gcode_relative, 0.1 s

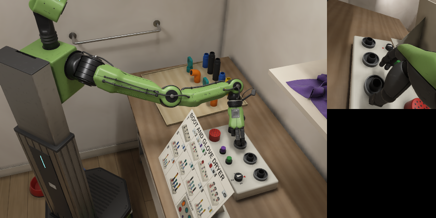R 321 -758 110, 5 -22 -97, -94 -34 3, 72, tips 15 3 124, 24 91 126, 7 91 125, -10 40 66. Base. Camera -720 -998 1187, 63 39 -67, 51 -86 -2

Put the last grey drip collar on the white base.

G91 G1 X8.6 Y5.9 Z8.8 A1.0 B0.8 C3.3 S73.6
